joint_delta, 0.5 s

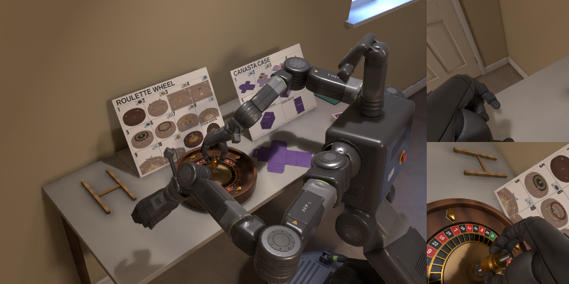R joints 103 -5 -94 88 -120 74 -105, 467 185 886, 0 0 -100, 91 41 -1, 22, tips 15 29 124, 23 65 126, 7 65 125, -10 43 56, -22 42 51. L joints 86 98 -76 116 -125 71 -78, 440 541 923, 38 -15 -91, -36 -93 1, 29, tips 15 -16 124, 15 -78 125, 6 -43 74, -10 -40 66, -22 -39 59. Torso joints 203. Base. Camera -211 1104 1824, 48 -64 -60, -80 -60 1

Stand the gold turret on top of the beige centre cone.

R501503500506500501503485t501512496i499494499m500495498r500500500l501499501 L500500500500500499500501t500500500i500499500m500500499r500500500l500500500 B500500500
